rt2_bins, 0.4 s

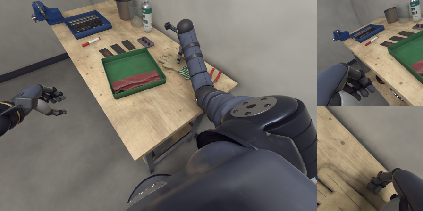R 557 -561 34, 2 15 -99, 24 -96 -14, 72, tips 15 7 125, 23 93 125, 6 94 125, -10 40 65, -22 39 59. L 509 61 159, 14 -36 -92, -94 25 -24, 36, tips 15 -21 124, 21 -73 126, 4 -73 125, -13 -73 122, -28 -75 109. Camera 107 -43 527, 45 -34 -82, -61 -80 0

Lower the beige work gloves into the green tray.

0 128 128 136 98 121 128 243 129 145 123 127 111 126 128 112 125 128 128 126 129 129 126 128 128 128 128 128 128 158 128 128 128 128 128 128 128 128 128 128 128 128 128 128 128
